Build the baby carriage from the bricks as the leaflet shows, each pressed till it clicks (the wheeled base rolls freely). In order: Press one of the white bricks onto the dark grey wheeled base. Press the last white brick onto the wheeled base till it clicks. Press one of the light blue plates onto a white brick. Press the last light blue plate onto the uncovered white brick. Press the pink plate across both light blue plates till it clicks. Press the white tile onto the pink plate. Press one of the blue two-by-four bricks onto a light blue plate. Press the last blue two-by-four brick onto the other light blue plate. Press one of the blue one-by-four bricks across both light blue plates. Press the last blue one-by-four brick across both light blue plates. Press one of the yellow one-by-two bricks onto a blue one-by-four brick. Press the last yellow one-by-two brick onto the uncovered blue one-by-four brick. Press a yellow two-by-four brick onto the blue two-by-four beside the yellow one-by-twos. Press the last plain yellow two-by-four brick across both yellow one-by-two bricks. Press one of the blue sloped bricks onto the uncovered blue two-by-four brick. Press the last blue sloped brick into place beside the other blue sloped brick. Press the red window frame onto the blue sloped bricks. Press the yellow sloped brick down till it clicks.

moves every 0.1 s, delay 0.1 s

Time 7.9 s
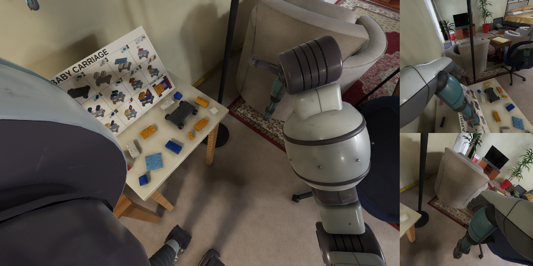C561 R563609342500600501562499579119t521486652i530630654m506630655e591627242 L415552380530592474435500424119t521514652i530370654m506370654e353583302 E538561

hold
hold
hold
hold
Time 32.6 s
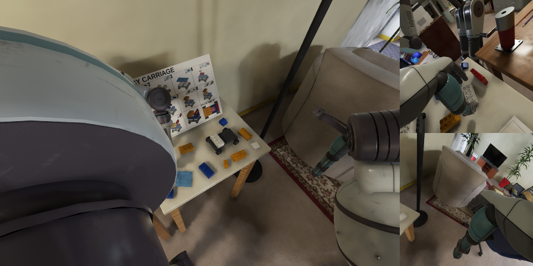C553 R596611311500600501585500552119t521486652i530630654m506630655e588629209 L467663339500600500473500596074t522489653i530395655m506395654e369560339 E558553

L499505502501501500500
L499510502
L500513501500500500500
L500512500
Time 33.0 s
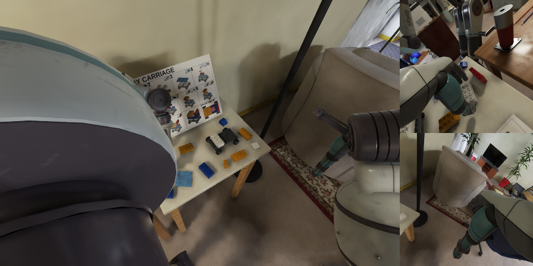C553 R596611311500600501585500552119t521486652i530630654m506630655e588629209 L466665340500600501474499597074t522489653i530395655m506395654e369561340 E558553

L500508500
hold
hold
hold
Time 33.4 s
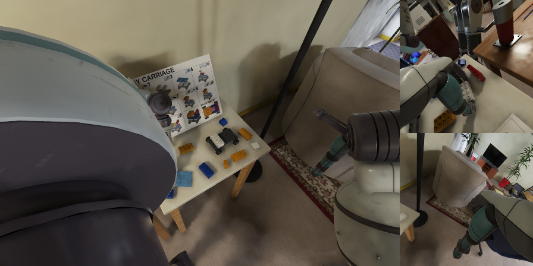C553 R596611311500600501585500552119t521486652i530630654m506630655e588629209 L466669340500600500474500597074t522489653i530395655m506395654e370561341 E558553

hold
L500501500
L500502500
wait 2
L500500500t500496500i500503500m500503500
L500498500t500494500i500505500m500505500
Lm500505500
Lt500495500i500505500m500505500
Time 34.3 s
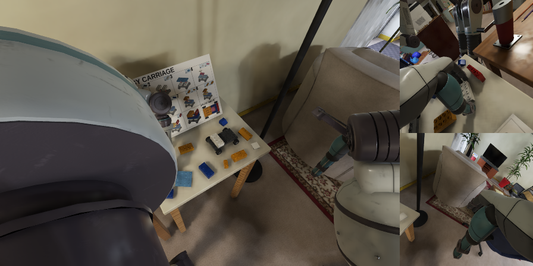C553 R596611311500600501585500552119t521486652i530630654m506630655e588629209 L466669340500600500474500597068t522486653i530398655m506397654e370561341 E558553

Lt500496500i500505500m500505500
Lt500501500i500505500m500505500
Lt500496500i500503500m500501500
Lt501484498i500508499m500503499
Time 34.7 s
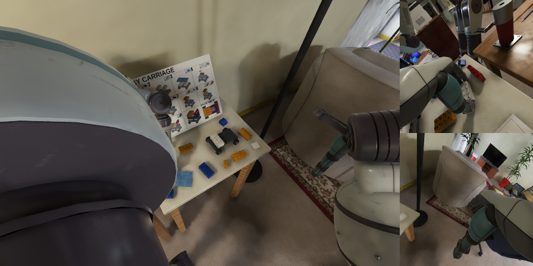C553 R596611311500600501585500552119t521486652i530630654m506630655e588629209 L466669340500600500474500597061t522484653i530403655m506403655e370561341 E558553

Lt502472496i500514498m500506499
Lt502471495i500517497m500508498
Lt502470495i499520497m500511498
Li499520496
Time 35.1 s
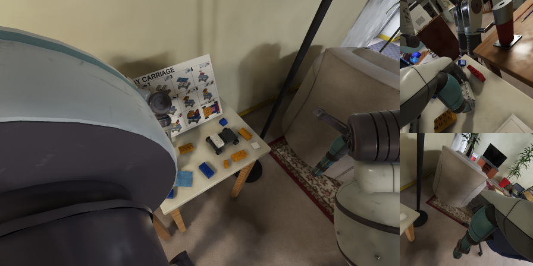C553 R596611311500600501585500552119t521486652i530630654m506630655e588629209 L466669340500600500474500597058t522481653i530403655m506402654e370561341 E558553

L500498500
L500491501e497496498
L503483501e497495498
L512475505500498500500e500495502
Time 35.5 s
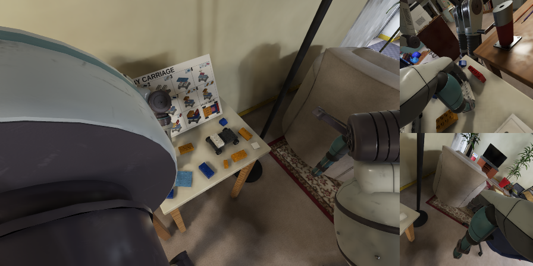C553 R597611311500600501585500552119t521486652i530630654m506630655e588629209 L466666340500600500474500597057t522481653i529404655m506403655e370561340 E558553

L523471510500496500500
L535473516500495500500
L543478519500494500500
L547484521500494500500e533491538
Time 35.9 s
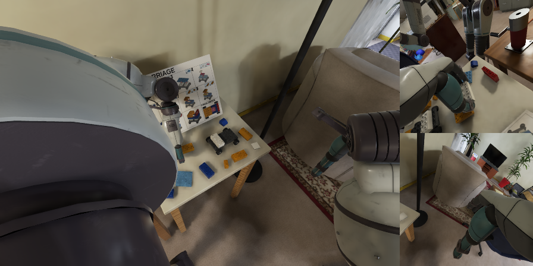C553 R597611312500600501585500552119t521486652i530630654m506630655e588629209 L478655345500600501468499595057t522481653i529404655m506403655e373560345 E558553

L548488521500494500500e537484541
L548492522500493499500e543478542
L549494522500493499500
L549497522500494499500
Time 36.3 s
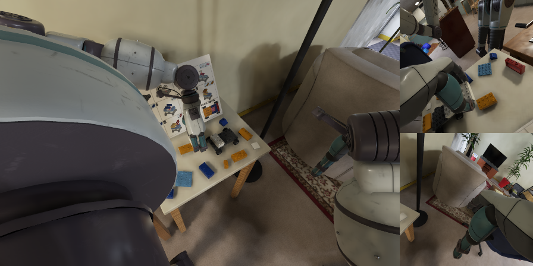C553 R597611311500600501585500552119t521486652i530630654m506630655e588629209 L497651354499600500459499591057t522481653i529404655m506403655e388554361 E558553

L549500523500494499500
L549503523501494499500
L548505522501493499500
L545510520500494499500e561474522
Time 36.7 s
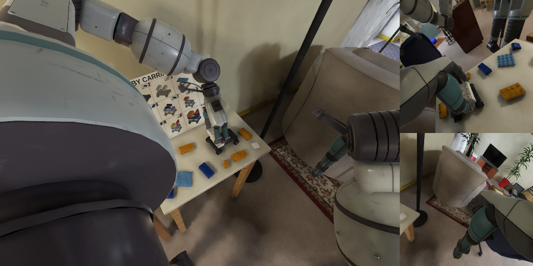C553 R597611311500600500585500552119t521486652i530630654m506630655e588629209 L518651363499600501452499588057t522481653i529404655m506403655e413536378 E558553

L539514518500495499500e553487516
L526517513501497499500e538498510
L514516507501498499500
L503512502
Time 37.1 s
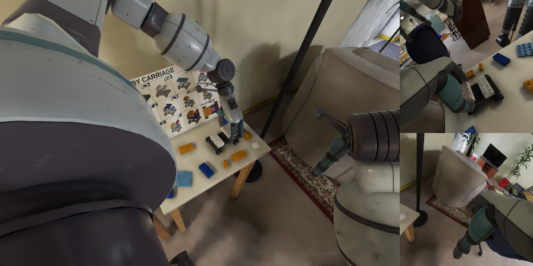C553 R596611311500600501585500552119t521486652i530630654m506630655e588629209 L532656369499600501446499584057t522481653i529404655m506403655e436529386 E558553

hold
hold
L500500500
hold
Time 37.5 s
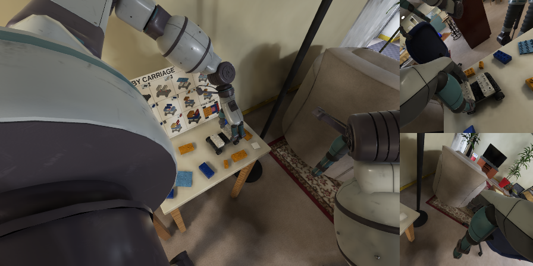C553 R597611311500600501585500552119t521486652i530630654m506630655e588629209 L533658369500600501446499584057t522481653i529404655m506403655e438530386 E558553

L501502501500501499500
L501503501501502499500
L501504500
L501503500t501470494i500519497
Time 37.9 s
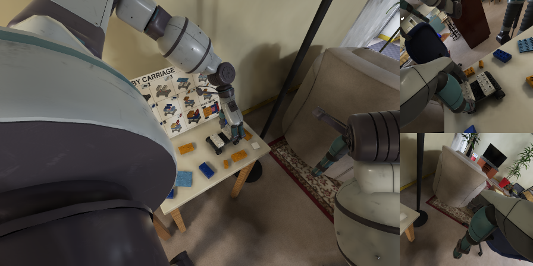C553 R597611311500600501585500552119t521486652i530630654m506630655e588629209 L533659370501600502447499585057t522481653i529404655m506403655e439530386 E558553

hold
hold
hold
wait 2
L499501500499499500500
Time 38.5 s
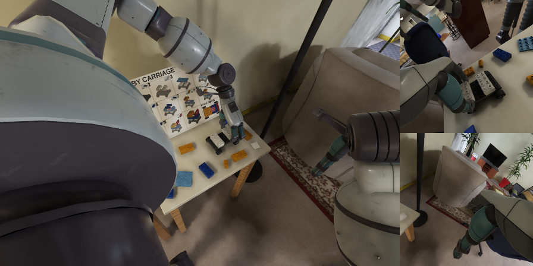C553 R597611311500600501585500552119t521486652i530630654m506630655e588629209 L533660370501600502447499585057t521481653i530404655m506403655e439530387 E558553

hold
L499502501499499500500
L500502501
L501502499
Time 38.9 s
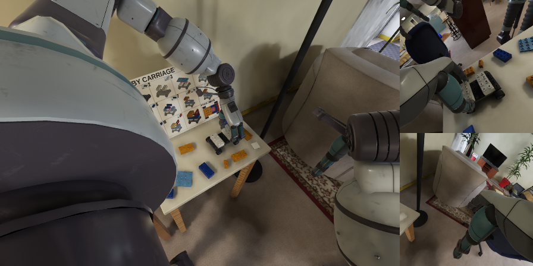C553 R597611311500600501585500552119t521486652i530630654m506630655e588629209 L533660370501600500446500584057t521481653i530404655m506403655e439531387 E558553

hold
L501502499
L500502500
L500504500
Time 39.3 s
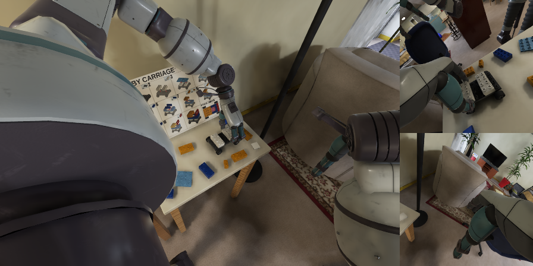C553 R597611311500600501585500552119t521486652i530630654m506630655e588629209 L533661370501600501446500584058t521481653i530404655m506403655e440531387 E558553

L499507500
L499511500
L499515500
L498516500
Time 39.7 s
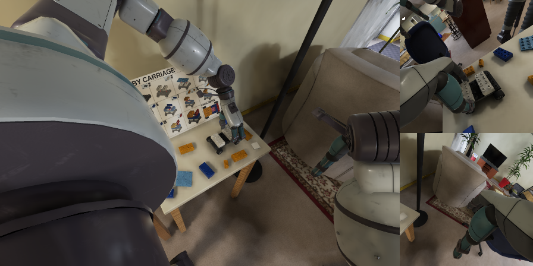C553 R597611312500600501585500552119t521486652i530630654m506630655e589629209 L534662370501600501446500584057t521481653i530404655m506403654e441531387 E558553

L498515500
hold
hold
hold
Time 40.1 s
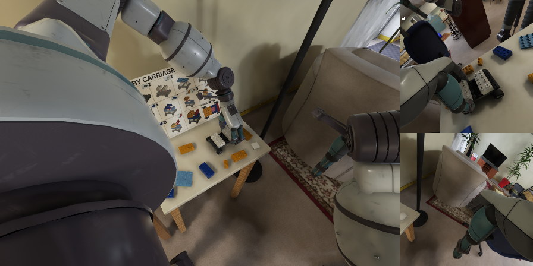C553 R597612312500600501585500552119t521486652i530630654m506630655e588629209 L534664370501600501446500584057t520482653i530404655m506404654e442532388 E558553

hold
L499506500
L499504500
L499503500
L499502500
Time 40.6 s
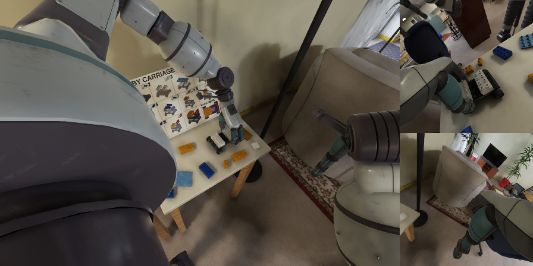C553 R597611311500600501585500552119t521486652i530630654m506630655e588629209 L533664370501600500446500584057t520482653i530404655m506404654e441532387 E558553

L499502500
hold
hold
Lt502485498i500509499m500505499
Lt501500500i500501500m500501500
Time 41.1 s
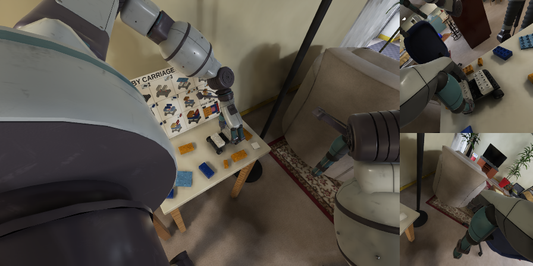C553 R597611311500600501585500552119t521486652i530630654m506630655e588629209 L533664370501600500446500584058t520482653i530404655m506403654e441532387 E558553

Lt500501500i500499500m500499500
hold
Lt501500500i500499500m500499500
Lt500501500i500499500m500498500
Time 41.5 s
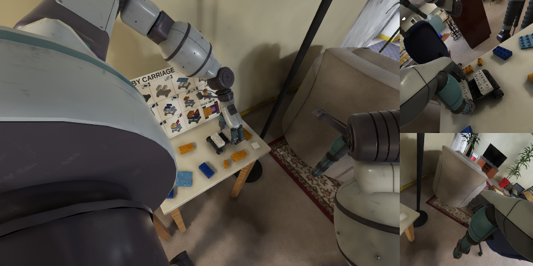C553 R597611311500600501585500552119t521486652i530630654m506630655e588629209 L533664370501600500446500584062t520484653i530402655m506402654e441532387 E558553

Lt500505500i500495500m500494500
Lt501507500i500492500m500491501
Lt501505500i500494500m500490501
Lt501502500m500491501
Lt501500500m500492501
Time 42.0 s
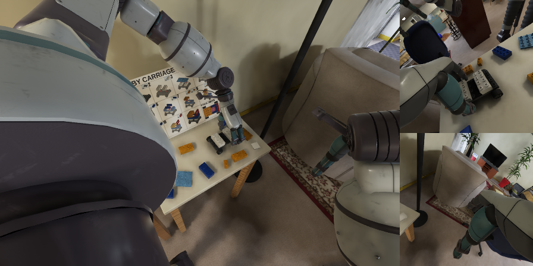C553 R597611311500600501585500552119t521486652i530630654m506630655e588629209 L533664370501600500446500584075t521490653i530395655m506394654e441532387 E558553

Lm500501500
Lt500499500m500504500
Lm500505500
L500496500
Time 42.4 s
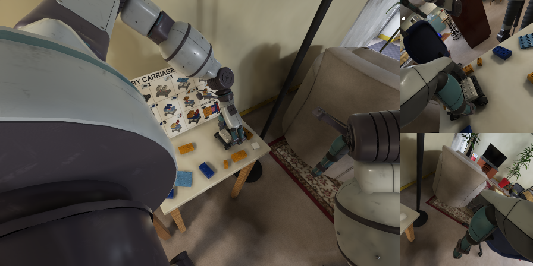C553 R597611311500600501585500552119t521486652i530630654m506630655e588629209 L533664370501600500446500584075t521490653i530395655m506393655e441532387 E558553

L500488500
L500482500
L499480499
L504484495
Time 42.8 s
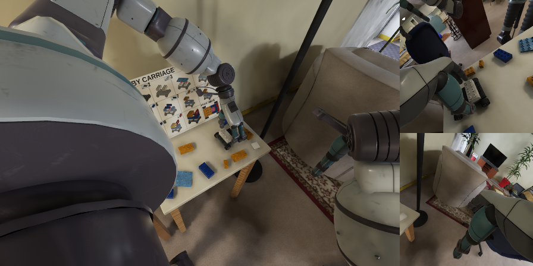C553 R597611311500600501585500552119t521486652i530630654m506630655e588629209 L533659370501600501446500584074t521489653i530395655m506395655e439531387 E558553

L512490487500500501500
L517496482
L517499482
L513500485499500501500
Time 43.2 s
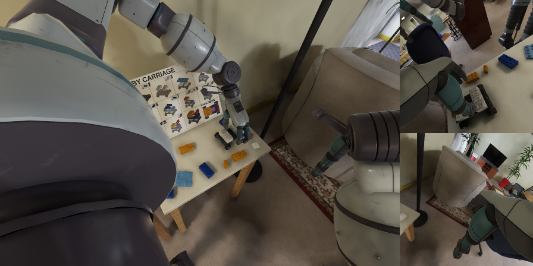C553 R597611311500600501585500552119t521486652i530630654m506630655e588629209 L538655364500600501446499584074t521489653i530395655m506395655e441528387 E558553

L509500490
L505502495
L502505498
L500508500
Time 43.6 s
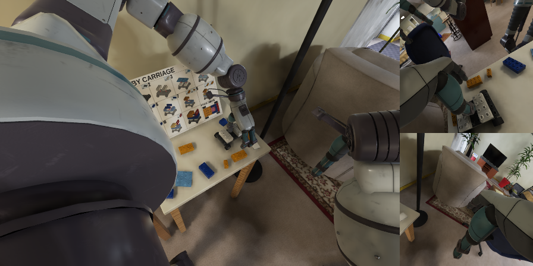C553 R597611311500600501585500552119t521486652i530630654m506630655e588629209 L541656360499600500446499584074t521489653i530395655m506395655e446527388 E558553

L499508500
L500508500
L500511500
L499514501
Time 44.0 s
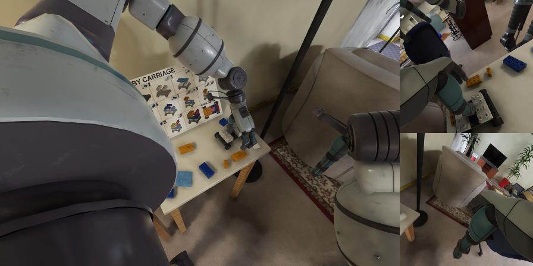C553 R597611312500600501585499552119t521486652i530630654m506630655e588629209 L542658361499600501446499584075t521490653i530395655m506395655e448528388 E558553

L498517501t501498501
L497517501
hold
Lt502497501
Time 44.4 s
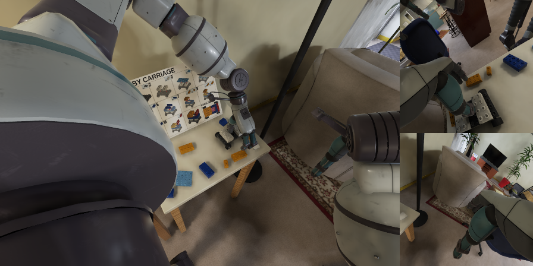C553 R597612312500600501585500552119t521486652i530630654m506630655e588629210 L542658361497600505446495584076t520491653i530395655m506395655e451527389 E558553

Lt502497501
Lt502497501
Lt502497501
L497516501t502497501
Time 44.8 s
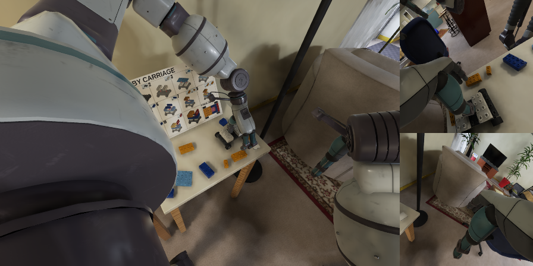C553 R597611312500600501585500552119t521486652i530630654m506630655e588629210 L542658361497600505446494584075t521490653i530395655m506395655e452526389 E558553

hold
L496514501
L496510501t502496501e490513500
L497507501
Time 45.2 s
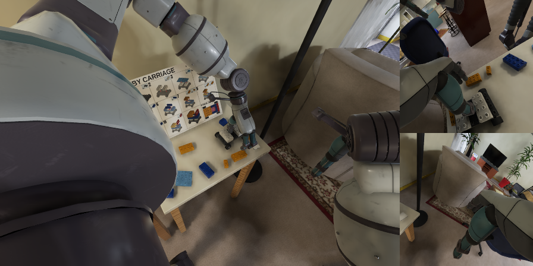C553 R597611312500600501585500552119t521486652i530630654m506630655e588629209 L542658361496600505446494584074t521489653i530395655m506395655e452526389 E558553

L498504501
L497502500
L498500500
L499497500
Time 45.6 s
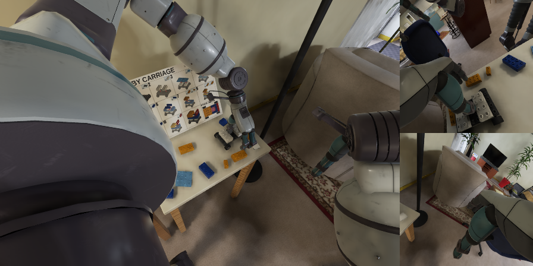C553 R597611311500600501585500552119t521486652i530630654m506630655e588629209 L541657361498600502446497584073t523488654i530395655m506395655e450526388 E558553

L500493500t500499500
L500492499t499501500
Lt499502499
hold
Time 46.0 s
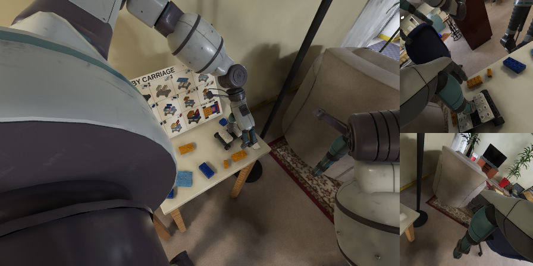C553 R597611311500600501585500552119t521486652i530630654m506630655e588629209 L541655360499600500446499584072t523487654i530395655m506395655e447527388 E558553

hold
Lt499501500
hold
L502501501
L512501508
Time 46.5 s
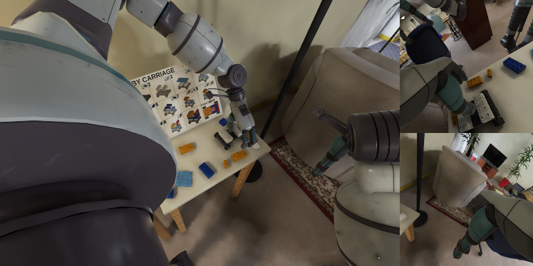C553 R597611311500600501585500552119t521486652i530630654m506630655e588629209 L541655360499600500446500584074t521489653i530395655m506395655e447527388 E558553

L523500515
L523500514500500500500
L517502510
L507505505
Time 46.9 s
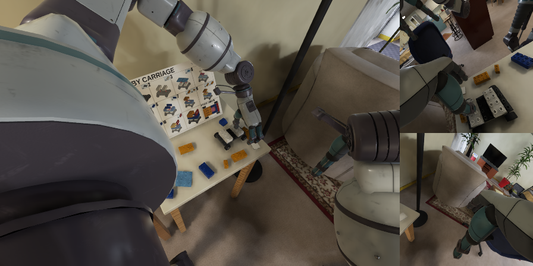C553 R597611311500600501585500552119t521486652i530630654m506630655e588629209 L549655365499600500446500584074t521489653i530395655m506395655e453527388 E558553

L502506502
L499508500
L499511500
L499515500
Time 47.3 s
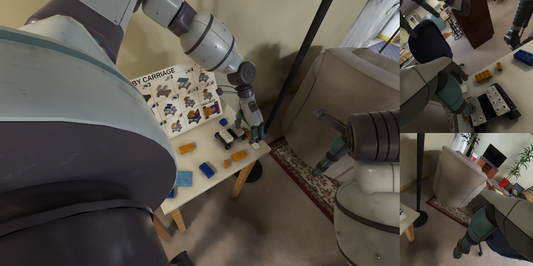C553 R597611312500600501585499552119t521486652i530630654m506630655e589629209 L551656367499600501446499584074t520489653i530395655m506395655e457528389 E558553

L499517500499500499500t502500500
L498516501i500501500
L496518501t503499501
L496518501
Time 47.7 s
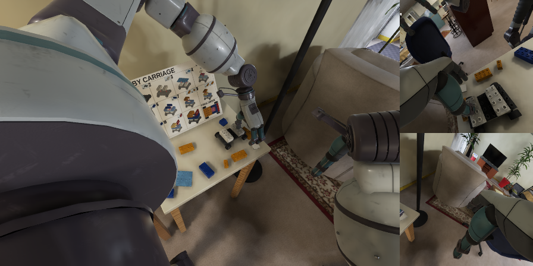C553 R597611312500600501585499552119t521486652i530630654m506630655e589629210 L552658367499600504446496584074t520490652i530395655m506395655e459528390 E558553

Lt504499501
Lt504499501
hold
L496517501t504499502
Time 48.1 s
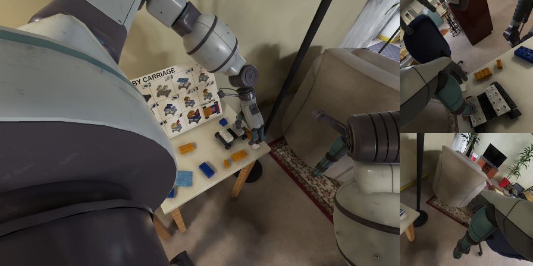C553 R597612312500600501585500552119t521486652i530630654m506630655e588629209 L552658367498600506446494584074t520489653i530395655m506395655e460527390 E558553

L496519501
L496521501t504499502
Lt504499501
hold
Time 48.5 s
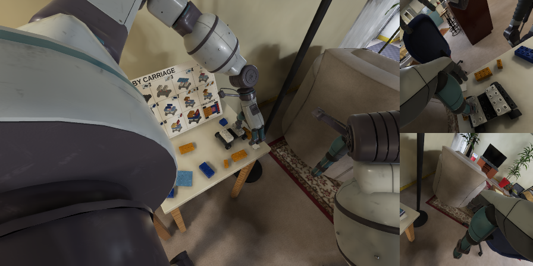C553 R597611312500600501585499552119t521486652i530630654m506630655e589629210 L552659368498600506446493584074t521489653i530395655m506395655e461527390 E558553

hold
Lt504499501
L495520501
L495516501
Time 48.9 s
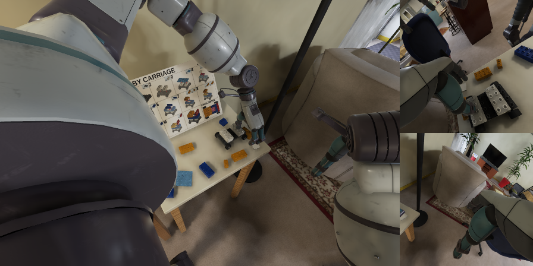C553 R597611312500600501585499552119t521486652i530630654m506630655e589629210 L552659368497600507446493584074t521489653i530395655m506395655e461526390 E558553

L495511501t504499501
L496507501
L497503501
L497501501
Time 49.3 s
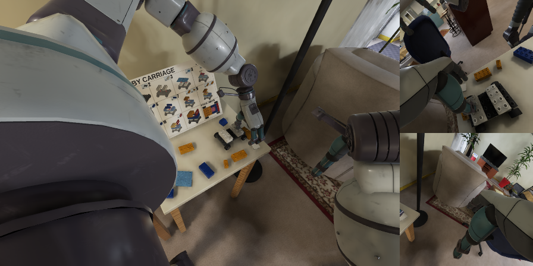C553 R597611312500600501585500552119t521486652i530630654m506630655e588629209 L551658367498600504446495584072t523488654i530395655m506395655e459527389 E558553

L498499500t502502500
L498496499t501503500e496502500
L499494499t499503500
L499495500t498502499
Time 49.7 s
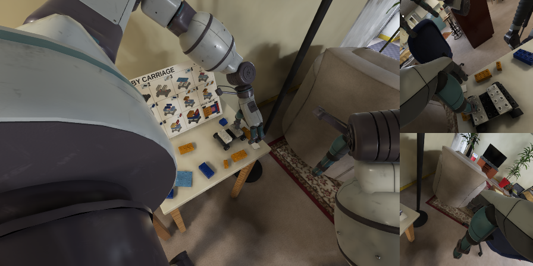C553 R596611311500600501585500552119t521486652i530630654m506630655e588629209 L550656366500600501446499584073t525488654i530395655m506395655e456527388 E558553

L500497500t497501499
hold
Lt498500500
hold
hold
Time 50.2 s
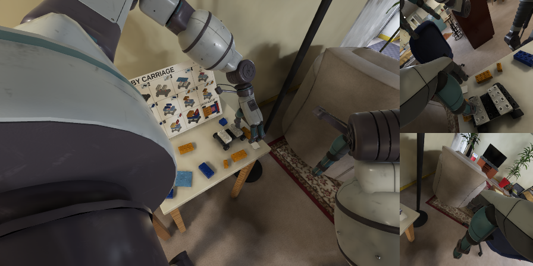C553 R596610311500600501585500552119t521486652i530630654m506630655e588629209 L550654366500600500446500584074t521490653i530395655m506395655e455527388 E558553

L499502500
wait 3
Li500498500m500501499
Lt500505501i498492501m500514495
Lt500514501i495488501m501537477
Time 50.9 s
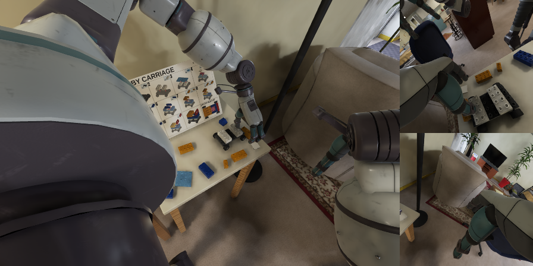C553 R596611311500600501585500552119t521486652i530630654m506630655e588629209 L550655366500600500446500584074t521490653i530395655m506395655e455527388 E558553

L500501500t500517500i493481499m502544455
Lt500518497i494484497m502533451
hold
hold
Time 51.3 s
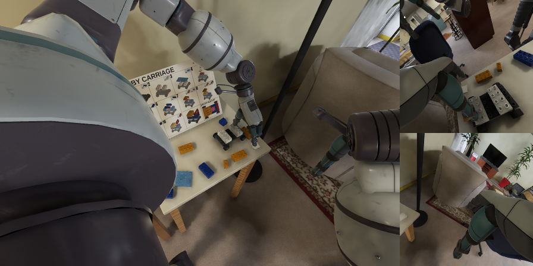C553 R596611311500600501585500552119t521486652i530630654m506630655e588629209 L550655366500600500446500584079t521508654i523374654m508442611e455527388 E558553

Lm500501493
Lm500500494
hold
hold
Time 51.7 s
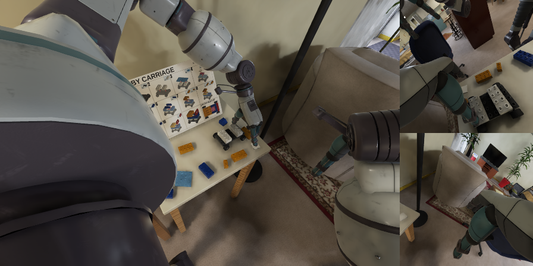C553 R596611311500600501585500552119t521486652i530630654m506630655e588629209 L550655366500600500446500584083t521514651i522375654m508446594e455527388 E558553

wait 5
L497494497t500492502i499502501
L491488493500502500500t500488502i499506501
L479487485500505500500t500486501i500509500
L467491477500508500500t500488500i500510500
